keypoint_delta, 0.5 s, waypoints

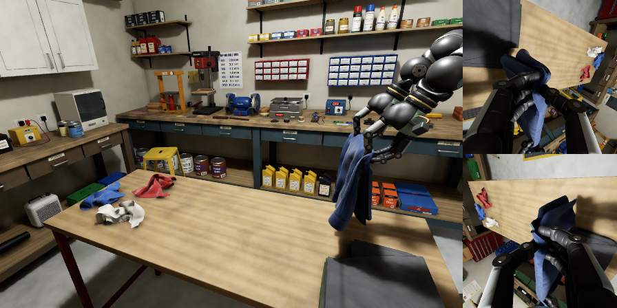R 415 263 775, -51 85 16, 81 53 -25, 2, tips 0 -7 142, 23 7 145, 0 13 146, -23 6 144. L 359 259 597, -51 85 16, -81 -53 26, 3, tips 0 6 143, 23 -7 145, 0 -14 147, -23 -8 145. Base. Camera 1463, -2 37 93, 100 5 0

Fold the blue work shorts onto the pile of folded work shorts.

R500500497503502500496497502t500509496i500497499m500490496r500498499 L500500497503502500496497502t500489494i500504498m500510496r500505498 B529630468
